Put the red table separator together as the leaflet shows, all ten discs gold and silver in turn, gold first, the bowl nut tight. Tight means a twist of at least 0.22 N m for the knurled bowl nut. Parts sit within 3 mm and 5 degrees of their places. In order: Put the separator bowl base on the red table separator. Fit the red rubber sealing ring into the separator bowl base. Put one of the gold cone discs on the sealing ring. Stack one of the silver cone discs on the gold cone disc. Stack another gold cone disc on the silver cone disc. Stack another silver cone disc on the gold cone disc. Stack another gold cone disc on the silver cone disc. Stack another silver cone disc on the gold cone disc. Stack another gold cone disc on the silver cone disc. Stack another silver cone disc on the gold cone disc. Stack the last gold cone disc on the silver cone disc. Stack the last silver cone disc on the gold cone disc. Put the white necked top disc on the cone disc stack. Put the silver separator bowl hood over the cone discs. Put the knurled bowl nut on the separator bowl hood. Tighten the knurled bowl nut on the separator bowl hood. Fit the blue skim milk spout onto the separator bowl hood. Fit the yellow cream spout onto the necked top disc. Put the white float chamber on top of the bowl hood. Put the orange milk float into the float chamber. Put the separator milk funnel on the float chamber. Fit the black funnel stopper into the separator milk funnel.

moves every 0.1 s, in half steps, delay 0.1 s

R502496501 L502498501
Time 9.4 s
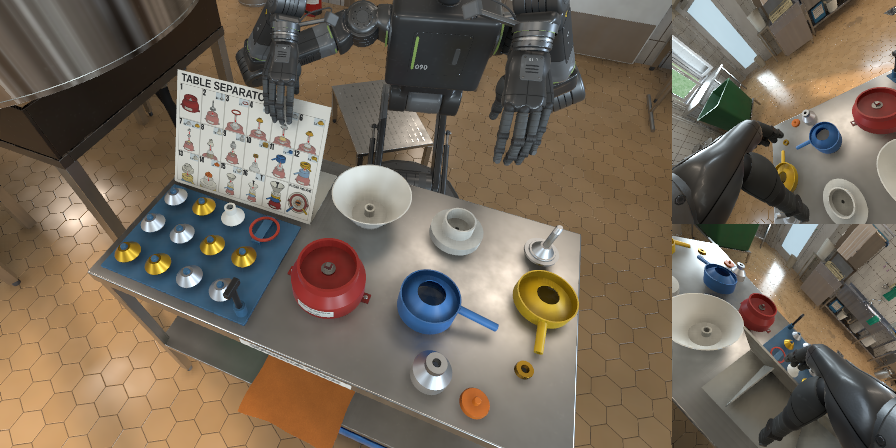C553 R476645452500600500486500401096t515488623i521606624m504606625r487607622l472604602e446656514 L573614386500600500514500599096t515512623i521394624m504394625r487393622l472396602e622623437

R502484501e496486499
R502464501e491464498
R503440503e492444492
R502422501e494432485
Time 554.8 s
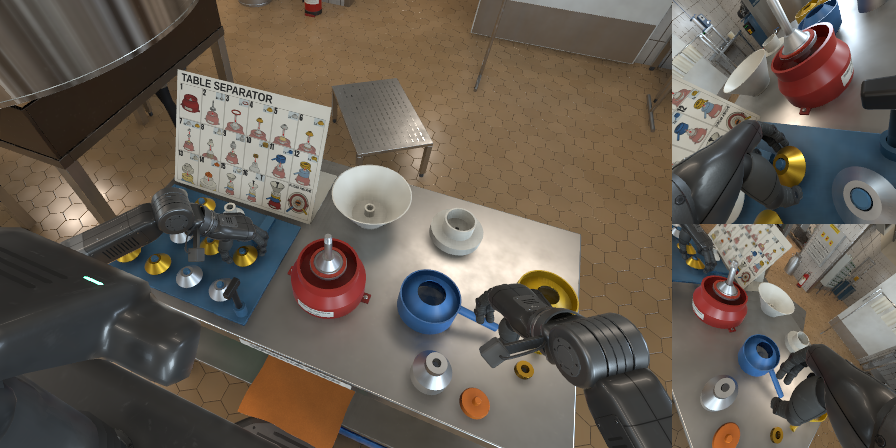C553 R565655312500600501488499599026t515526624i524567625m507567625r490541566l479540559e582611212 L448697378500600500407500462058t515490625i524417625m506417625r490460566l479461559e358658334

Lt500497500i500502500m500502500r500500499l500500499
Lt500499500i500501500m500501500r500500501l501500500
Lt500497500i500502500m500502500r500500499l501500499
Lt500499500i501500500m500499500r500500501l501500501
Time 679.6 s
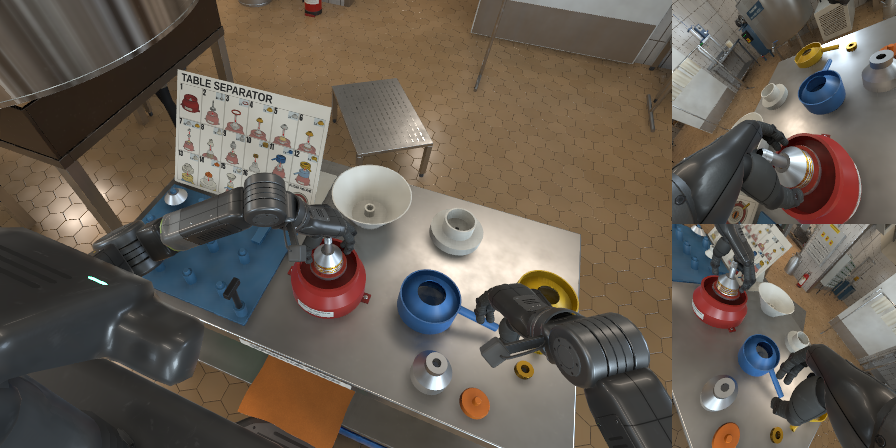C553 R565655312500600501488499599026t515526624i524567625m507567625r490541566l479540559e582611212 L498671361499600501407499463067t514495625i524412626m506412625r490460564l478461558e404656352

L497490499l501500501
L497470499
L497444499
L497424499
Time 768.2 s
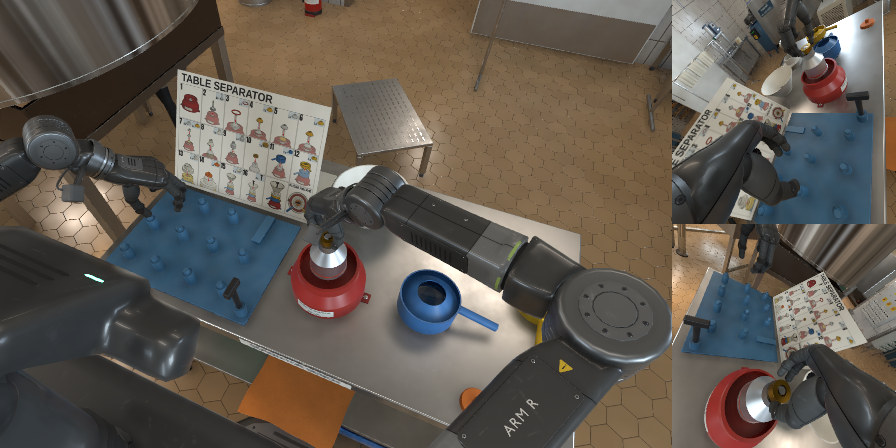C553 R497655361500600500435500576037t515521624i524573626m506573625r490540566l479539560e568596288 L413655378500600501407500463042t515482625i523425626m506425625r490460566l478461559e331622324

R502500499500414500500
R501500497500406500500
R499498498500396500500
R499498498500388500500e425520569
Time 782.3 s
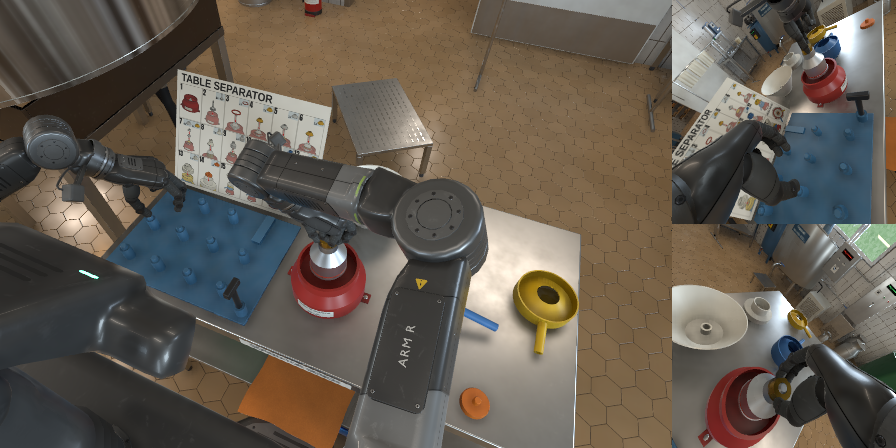C553 R498656361500600500600500499024t511528624i525566625m506569625r490541557l479541552e531589313 L413655378500600500407500463042t515482625i523425626m506425625r490460566l478461559e331621324

Rt509528490m499484494r500501499
R500498496500512500500
R501496497500534500500
R501496497500538500500e486530513
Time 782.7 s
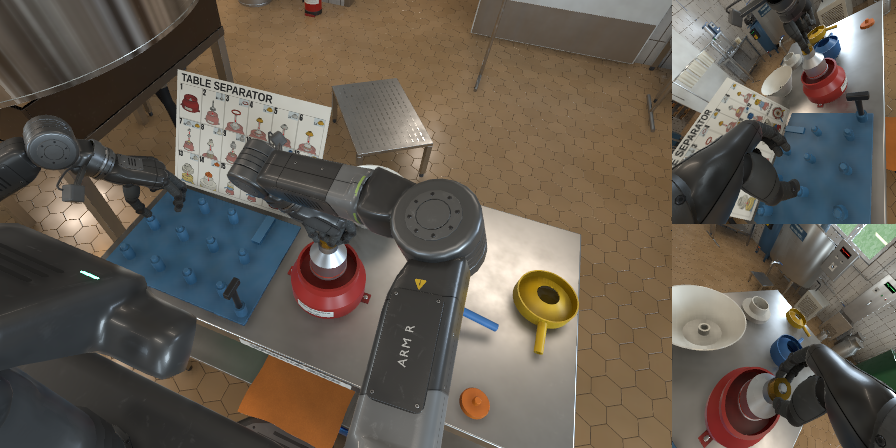C553 R498656361500600500600500495024t512528624i525566625m506569625r490542556l478542551e530589313 L413655378500600501407500463042t515482625i523425626m506425625r490460566l478461559e331621324

R501498497500522500500
Rt511528490
R500496496
hold
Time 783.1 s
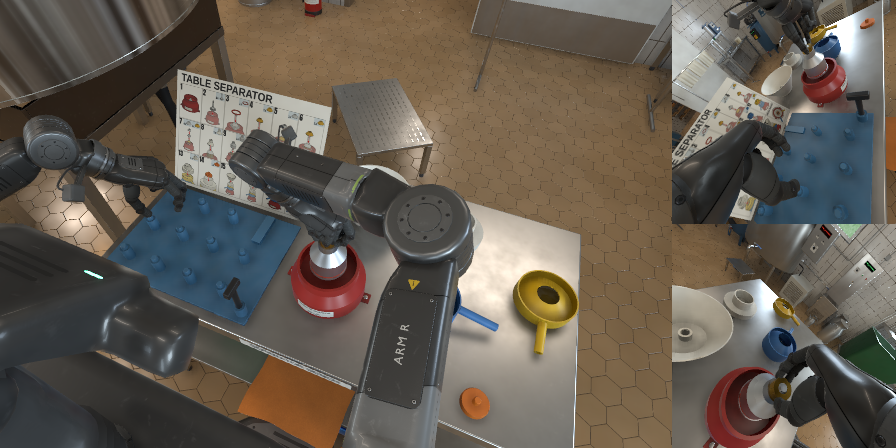C553 R498656361500600500598500479024t511528624i525566625m506569625r490542556l478542551e529593315 L413655378500600501407500463042t515482625i523425626m506425625r490460566l478461559e331622324

R500496496501510502500t512528490
R501498497501526502500
R501496497500528500500
R500496496t513529489
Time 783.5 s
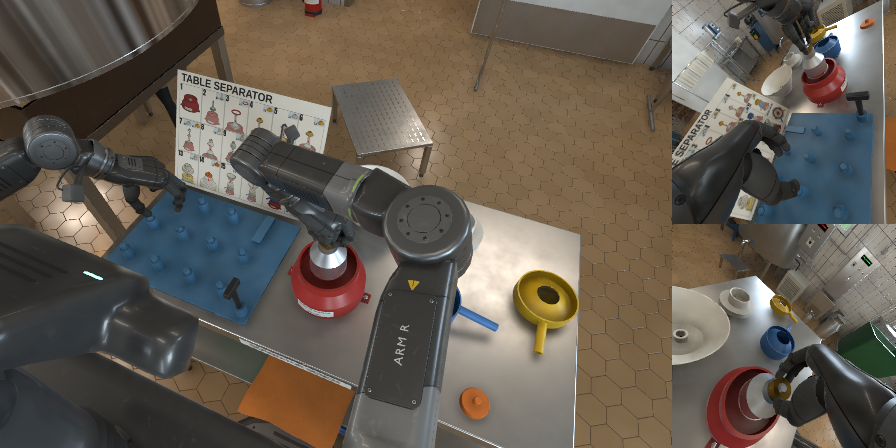C553 R498656361500600500596500471024t511528624i525566625m506569625r490542556l478542551e528594315 L413655378500600501407500463042t515482625i523425626m506425625r490460566l478461559e331622324

R500496496500506500500
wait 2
Rt507515496i498492498m500492497
Rt499500500i500499500m500499500
Rt500499500i500501500m500501500
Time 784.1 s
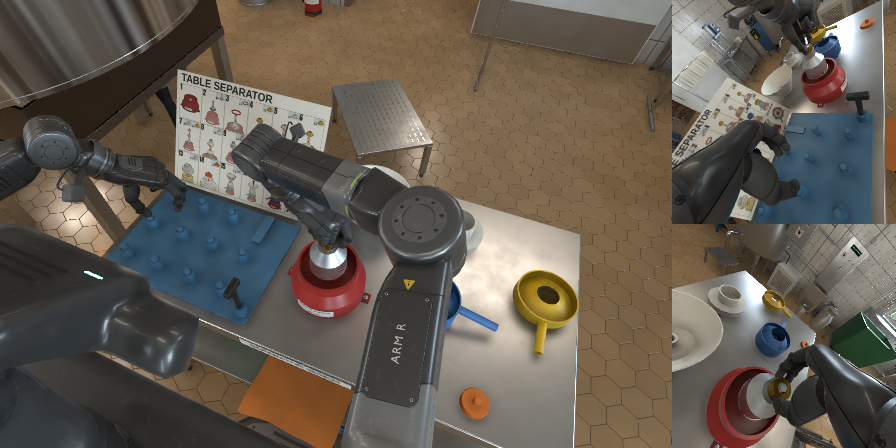C553 R498656361500600500594500465025t511528624i525566625m506569625r490542556l478542551e527595316 L413655378500600501407500463042t515482625i523425626m506425625r490460566l478461559e331622324

Rt501499500i500502500m500501500
Rt501499500i499502500m500502500
R501498497t501498500i499502500m500503500
Rt502494500i499505500m500504500r500500503l500499502
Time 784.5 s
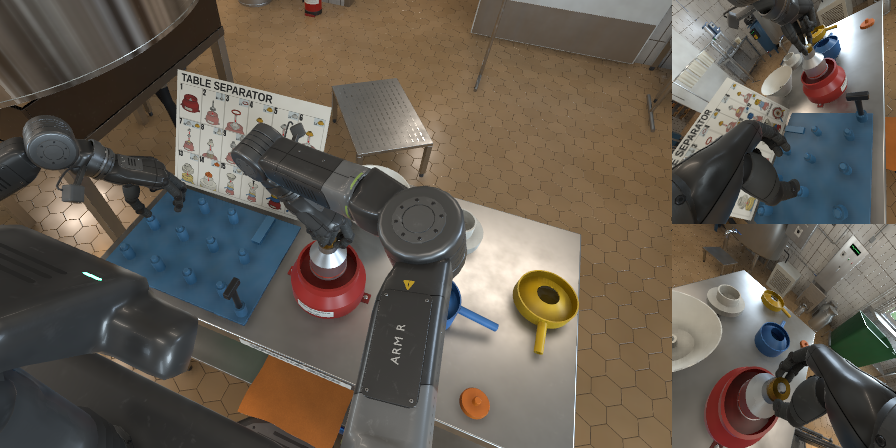C553 R497656361500600500594500465030t511525624i526569625m506571625r490542556l478542551e527595316 L413655378500600501407500463042t515482625i523425626m506425625r490460566l478461559e331622324

Rt503495500i498505500m500502500r500499504l501497503
Rr500497504l500498505
Ri499500500m500499500r500499505
R501492497t501500500r500499504l500500502
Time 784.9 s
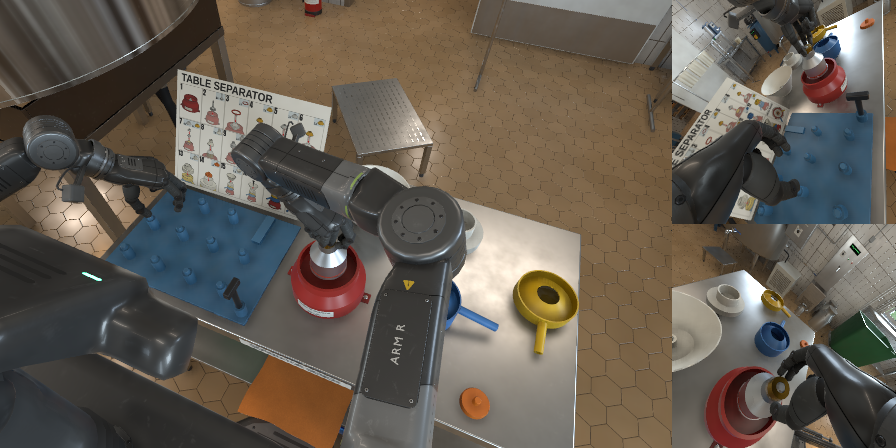C553 R497656361500600500593500464039t514520624i524574625m506574625r490541560l479539555e527595316 L413655378500600501407500463042t515482625i523425626m506425625r490460566l478461559e331622324

R501480497r500501503l501500502
R501472497r500500502
R501472497r500500502l500500502e494476496
R501480497l500500502
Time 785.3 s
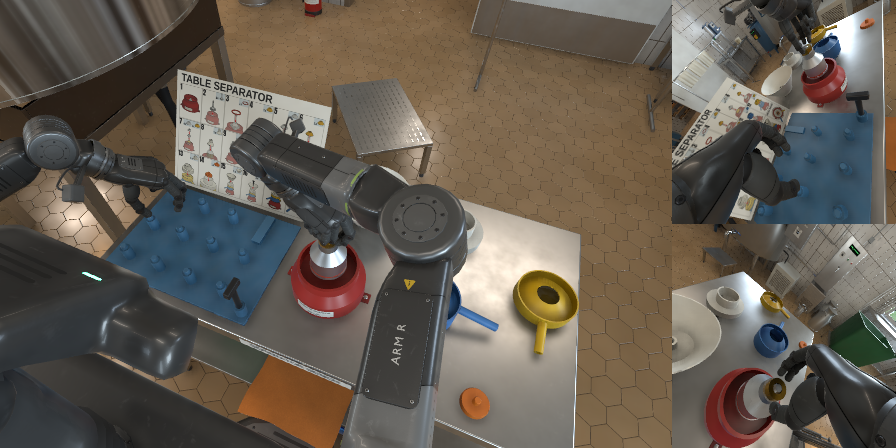C553 R497653361500600500593500464038t514520624i524573625m506573625r490541564l479539558e527593315 L413655378500600501407500463042t515482625i523425626m506425625r490460566l478461559e331622324

hold
hold
hold
Rt500498501i500503500m500501500
Rt500486502i500518499m500510500r500500506l501500501
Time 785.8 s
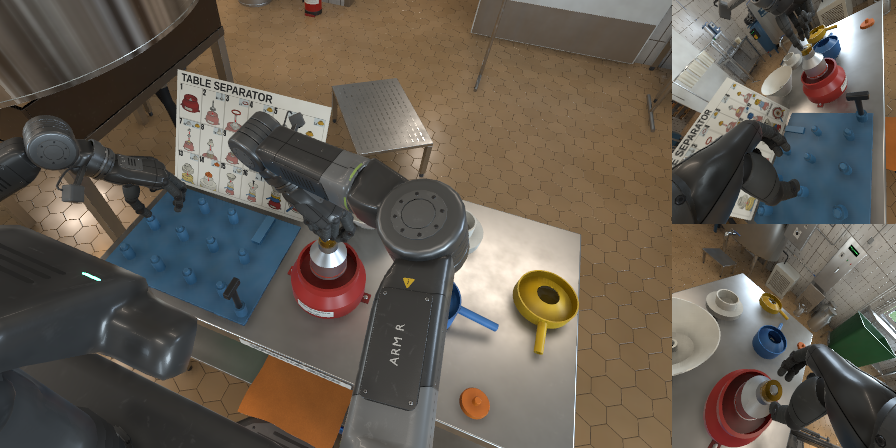C553 R497650361500600500593500464038t514520624i524573625m506573625r490540566l478539560e527591315 L413655378500600501407500463042t515482625i523425626m506425625r490460566l478461559e331622324

Rt500466497i499533495m500528497r498507527l501500515
Rt501454486i498546484m498544489r495543547l497520540
Rt500461482i497534485m498540486r498575535l492562538
Ri498520489r499574510l489582506
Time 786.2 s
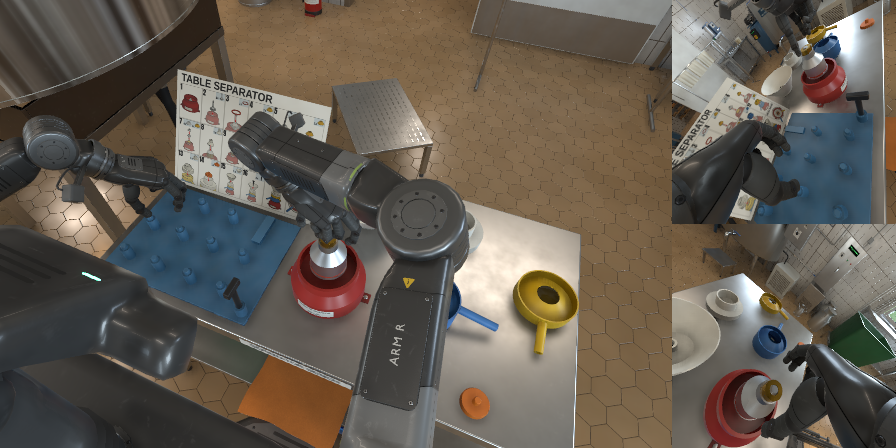C553 R497651361500600500593500464096t515486622i523608620m506602622r489550598l479540581e527591315 L413655378500600501407500463042t515482625i523425626m506425625r490460566l478461559e331622324

Rt500492493i499509494m499513492l493559486
Rt500497496i500504497l499523484
Rt501498498r500510494l501508491
R503498497500496500500t500499499l501504495
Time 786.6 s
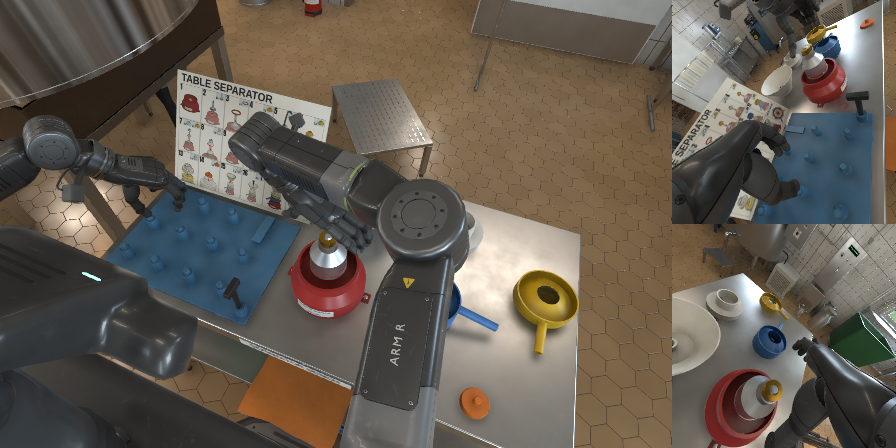C553 R497651361500600500593500464096t515465607i521629607m504629609r488624609l469620589e527591315 L413655378500600501407500463042t515482625i523425626m506425625r490460566l478461559e331622324

R507500495500492500500
R515504494502484499500l500502498e514488492
R523506492502474499500e521478487
R528508490500466500500
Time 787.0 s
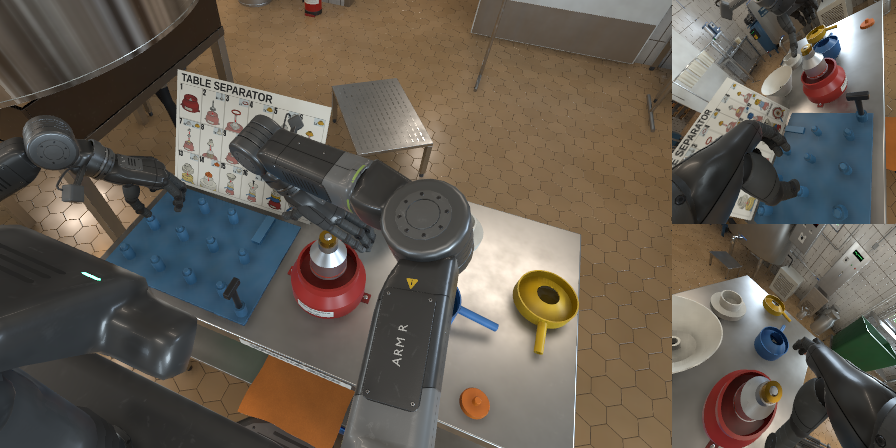C553 R498651361500600499595500468096t515464606i521630607m504630608r488631604l470624585e528590314 L413655378500600501407500463042t515482625i523425626m506425625r490460566l478461559e331622324

R528510488500464500500
R528510490500462500500
R528510490500460500500
R528510490500462500500
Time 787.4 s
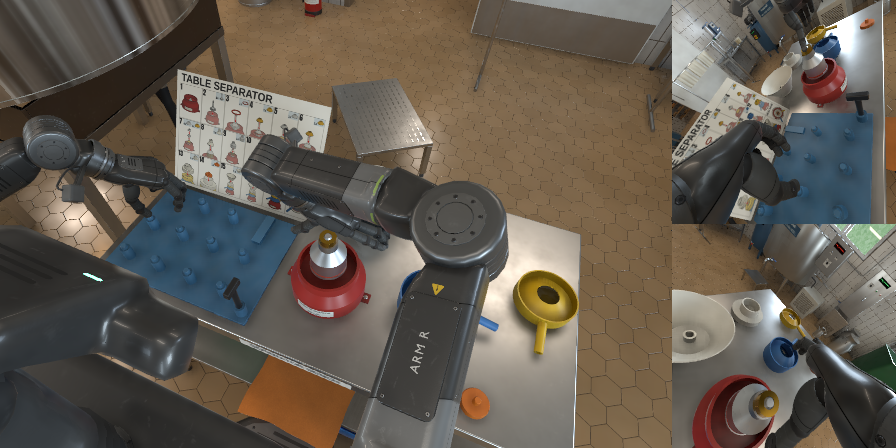C553 R504654359500600500600500496096t515464606i521630607m504630608r488631604l470624584e536587310 L413655378500600501407500463042t515482625i523425626m506425625r490460566l478461559e331622324

R529512487502462499500
R529512487502462499500
R528512490500462500500
R528512490500462500500e539492470
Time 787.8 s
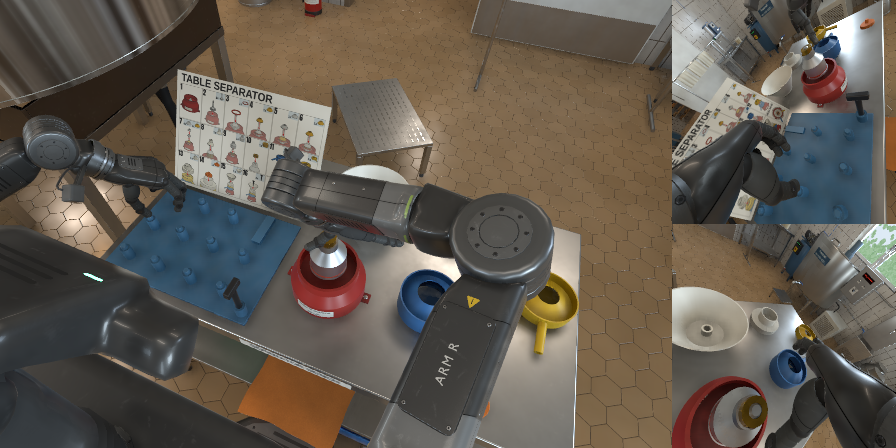C553 R510657357501600501597499525096t515464606i521630607m504630608r488631604l470624584e546586305 L413655378500600501407500463042t515482625i523425626m506425625r490460566l478461559e331622324

R530514489500462500500e541492468
R529512487502464499500e542500467
R529514487502462499500
R528516490500462500500
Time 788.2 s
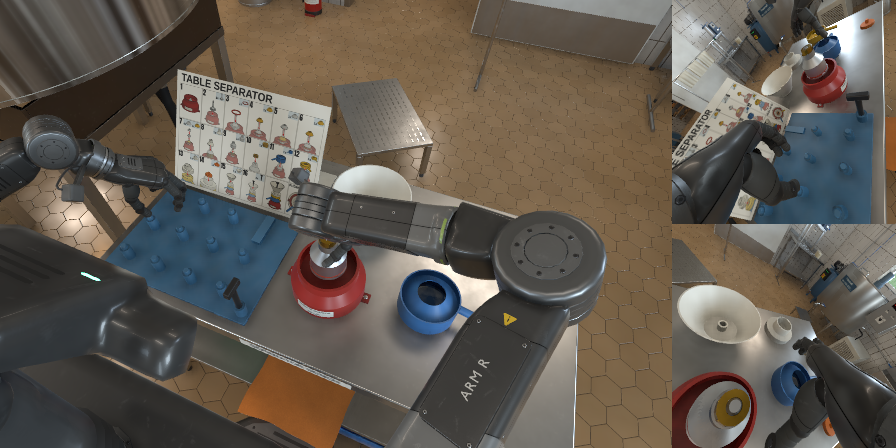C553 R516660355501600501586499551096t515464606i521630607m504630608r488631604l470624584e555586298 L413655378500600501407500463042t515482625i523425626m506425625r490460566l478461559e331621324

R528514490500462500500
R528514490502462499500
R530514489502462499500
R530516489500462500500e541508452
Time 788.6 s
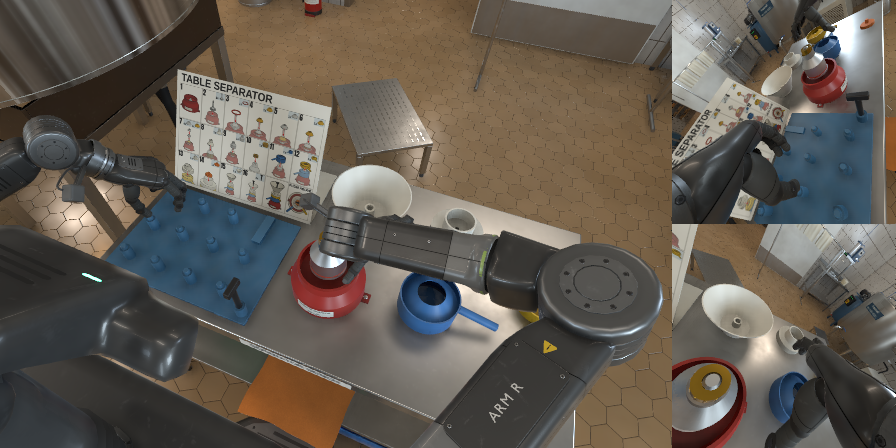C553 R522663354501600501568498573096t515464606i521630607m504630608r488631604l470624584e564588289 L413655378500600501407500463042t515482625i523425626m506425625r490460566l478461559e331622324

R530514489500464500500e538508451
R528514490502462499500e537510449
R528514490503462501500
R530514489501462502500
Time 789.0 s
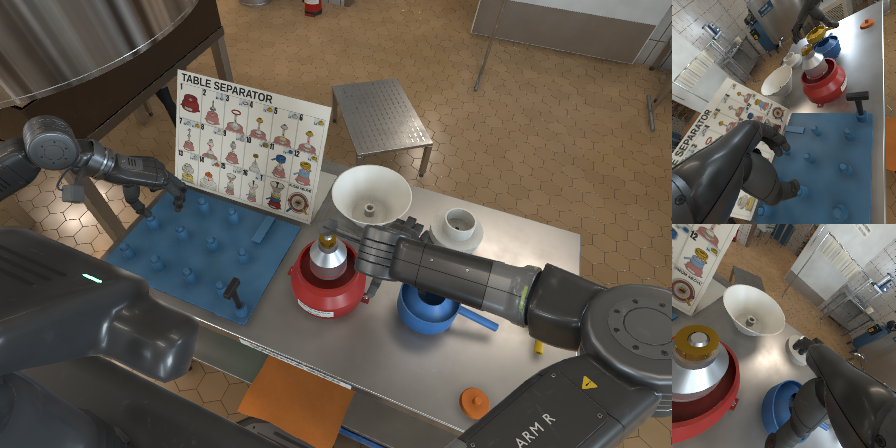C553 R528667352501600502545498589096t515464606i521630607m504630608r488631604l470624584e572590279 L413655378500600500407500463042t515482625i523425626m506425625r490460566l478461559e331621324

R530516489500462500500
R530516489500462500500
R528514490501462502500
R530514489503462501500
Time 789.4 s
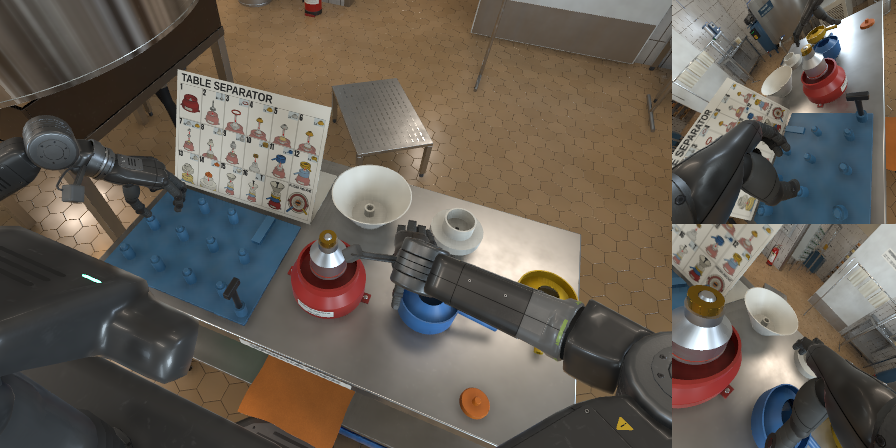C553 R533670350501600502521498598096t515464606i521630607m504630608r488631604l470624584e579594269 L413655378500600501407500463042t515482625i523425626m506425625r490460566l478461559e331621323

R530514489502464499500e521524456
R530516489500462500500e519528462
R528516490500462500500e512524471
R529514492500462500500e511522474
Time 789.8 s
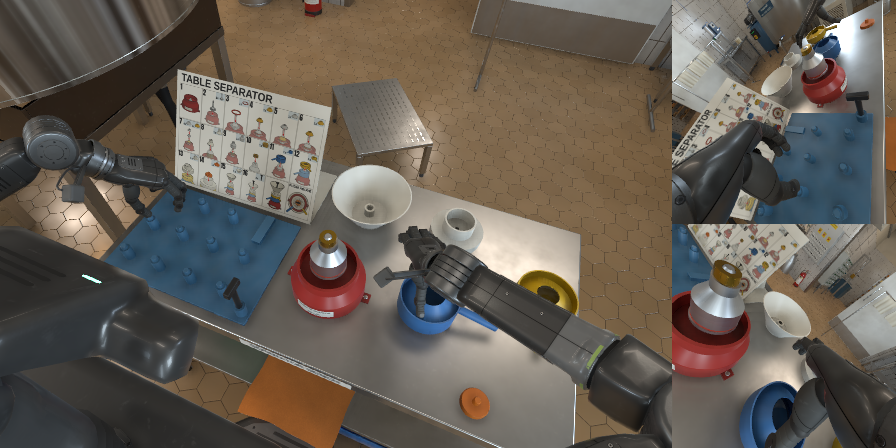C553 R540674348500600502490498599096t515464606i521630607m504630608r488631604l470624584e582598260 L413655378500600501407500463042t515482625i523425626m506425625r490460566l478461559e331621323

R528516490500462500500e507518482
R530516489503460501500e506514482
R529512492503460501500e505524487
R527512491502464499500e504528494
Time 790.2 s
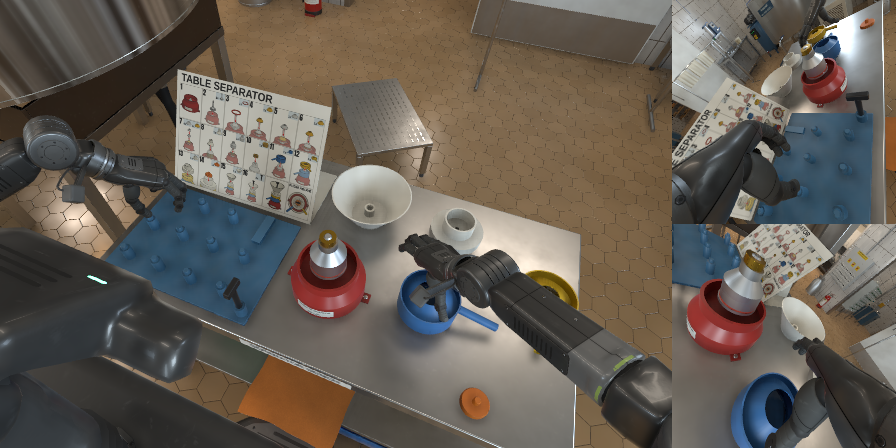C553 R546678346499600503462497593096t515464606i521630607m504630608r488631604l470624584e584602255 L413655378500600501407500463042t515482625i523425626m506425625r490460566l478461559e331622324

R522516491500470500500
R516506496500478500500
R511504495500486500500
R505502496500492500500
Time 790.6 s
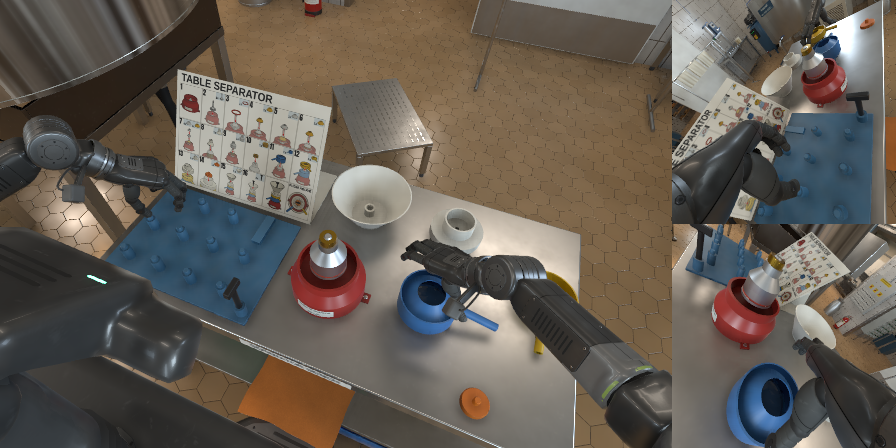C553 R551680345498600503445496583096t515464606i521630607m504630608r488631604l470624584e585607254 L414655378500600501407500463042t515482625i523425626m506425625r490460566l478461559e331622324

hold
R500498500
hold
hold
hold
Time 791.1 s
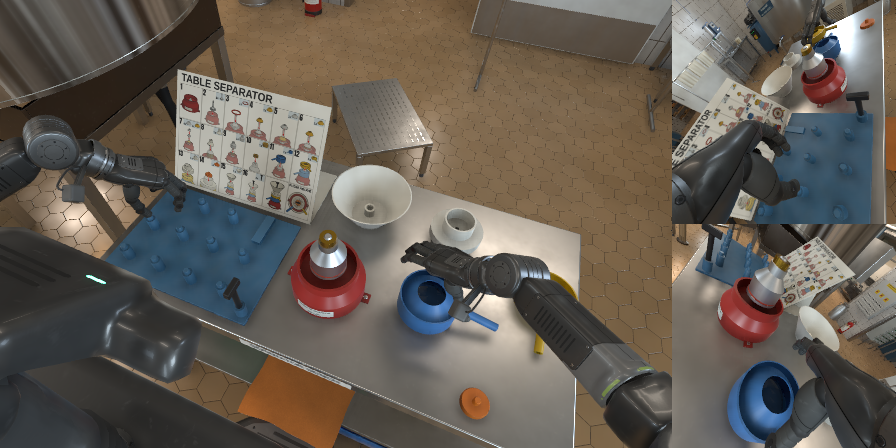C553 R552681345498600502440497580096t515464606i521630607m504630608r488631604l470624584e585608254 L413655378500600501407500463042t515482625i523425626m506425625r490460566l478461559e331622324

R502514499
R500532500
R499542498
R499542498
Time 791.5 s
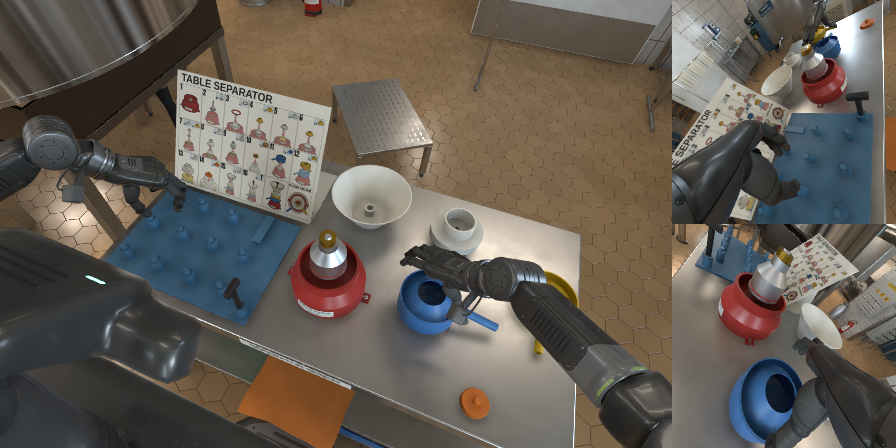C553 R552685345498600502440497580096t515464606i521630607m504630608r488631604l470624584e585610255 L413655378500600501407500463042t515482625i523425626m506425625r490460566l478461559e331622324

R500538500502500499500
R500532500
R499518498
hold
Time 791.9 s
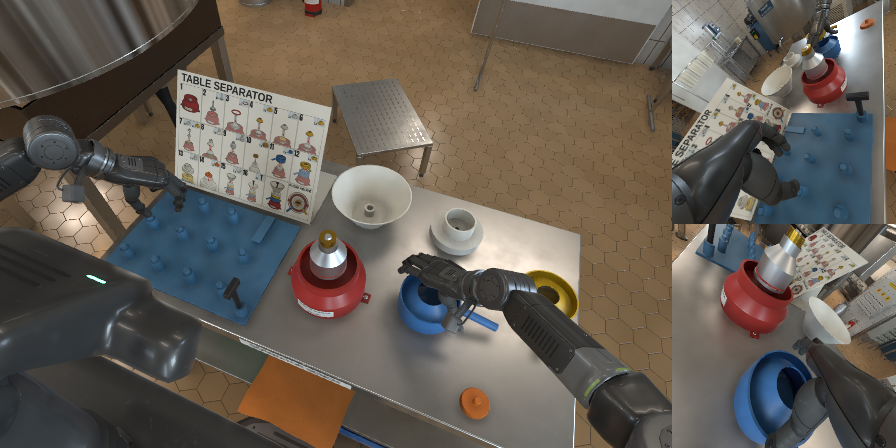C553 R552692345498600503440496580096t515464606i521630607m504630608r488631604l470624584e585614257 L414655378500600501407500463042t515482625i523425626m506425625r490460566l478461559e331622324

hold
hold
Rt500503503i500497503m500497503r500497503l501497504
Rt500508507i500492507m500492507r500492508l502492508
Rt500512510i500488510m500488510r500489510l502489511
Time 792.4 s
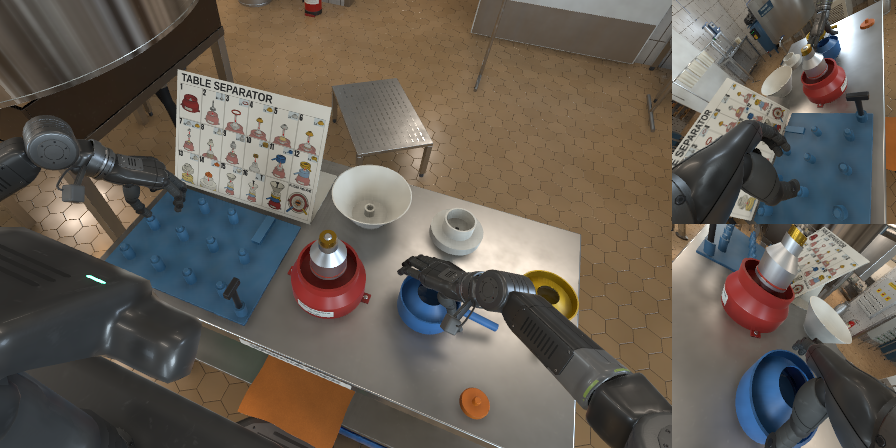C553 R551693345498600503440496580096t515464607i521629608m504629609r488630605l470623586e584614257 L413655378500600501407500463042t515482625i523425626m506425625r490460566l478461559e331622324

Rt500510508i500487509m500488509r500487509l501488510
Rt500501502i500489507m500487508r500486509l500495504
Rt500498498i500498501m500499499r500496502l500501499
Rt500504501i500498500
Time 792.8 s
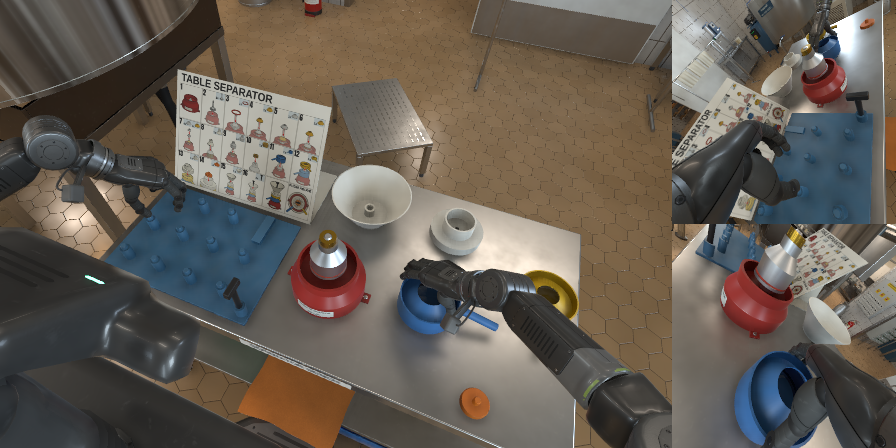C553 R551693345498600504440496580096t515469613i521617618m504616621r488614618l472608600e584614257 L413655378500600501407500463042t515482625i523425626m506425625r490460566l478461559e331622324

Rt500510504i500498500m500502497r500503498
Ri500498500m500499499r500501500
Rt499507504i500492504m500494503r500499500l499500500
Rt498505502i499489505m500491504r501496501l499498501
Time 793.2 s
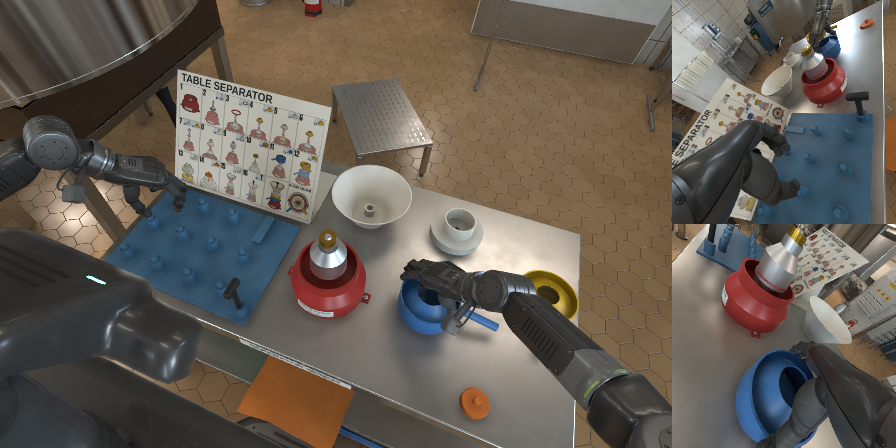C553 R552693344498600503440496580096t516477616i521619616m504620617r488618616l473610599e585614257 L414655378500600501407500463042t515482625i523425626m506425625r490460566l478461559e331622324

hold
Ri499491505m500493503r501498501
R500496500
R498476501500502500500e500480500
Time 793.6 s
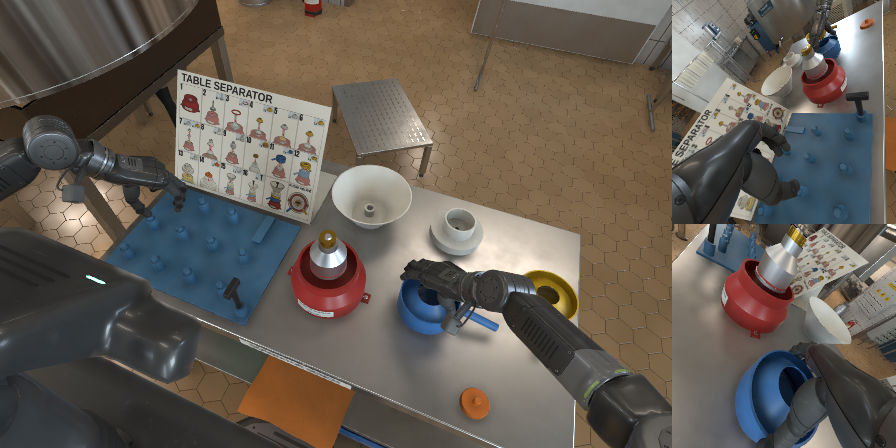C553 R551693345498600503440496580096t516479617i521619617m504618619r488617616l472605602e585614256 L413655378500600501407500463042t515482625i523425626m506425625r490460566l478461559e331622324

R494456502500508500500t497502501r501497501
R483444505500520500500
R472446505500532500500e498456496
R467446510500538500500t497502500m501493502e497460499
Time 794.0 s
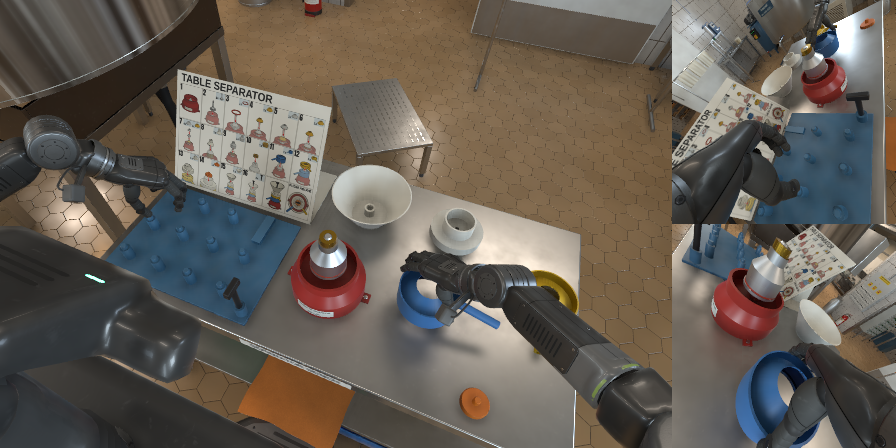C553 R549685345498600503449496586096t515478617i521619617m504618619r488616616l472605602e585608256 L414655378500600501407500463042t515482625i523425626m506425625r490460566l478461559e331622324

R467448510500540500500
R467452510498540501500
R467450510500540500500
R467448510500540500500
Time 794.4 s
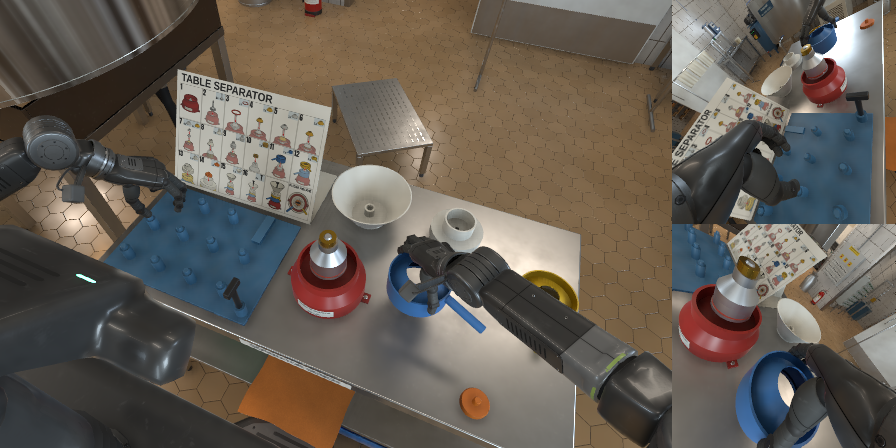C553 R542674348499600503475496597096t515479617i521619617m504618619r488616616l472605602e584601257 L413655378500600500407500463042t515482625i523425626m506425625r490460566l478461559e331621323

R467448510500540500500
R469450509500538500500t496501500i499490504m501492502
R467450510500538500500e484472535
R467450510500540500500e479464542
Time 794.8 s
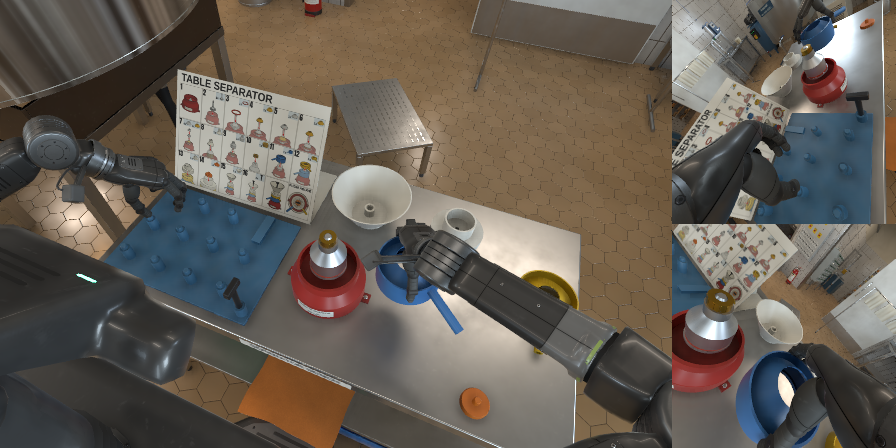C553 R535664350500600504504496600096t515478617i521618617m504618619r488616616l472605602e582597262 L413655378500600501407500463042t515482625i523425626m506425625r490460566l478461559e331621323

R467450510500540500500
R467448510500538500500
R469450509500538500500t498501500r501496502
R469450509500538500500
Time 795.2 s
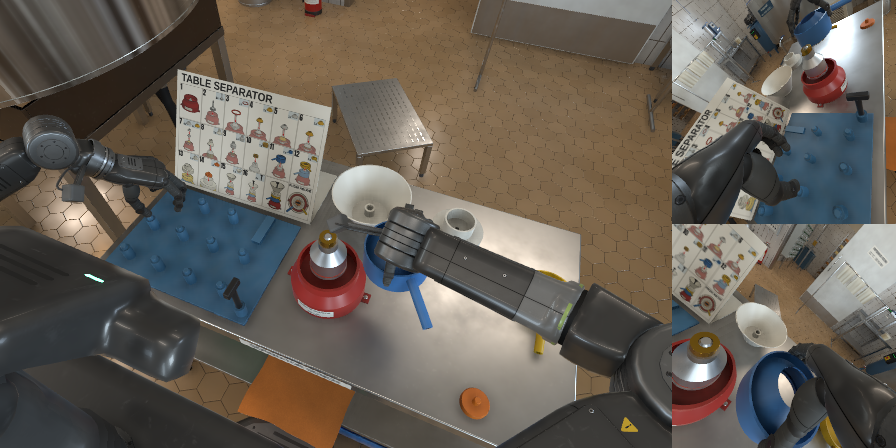C553 R528653352501600504532496595096t514478617i521618617m504618619r488616616l472605602e577590271 L413655378500600501407500463042t515482625i523425626m506425625r490460566l478461559e331622324

R466452508500538500500
R466454508500538500500e451458549
R469456509500540500500e447460549
R469466509500540500500e446466547
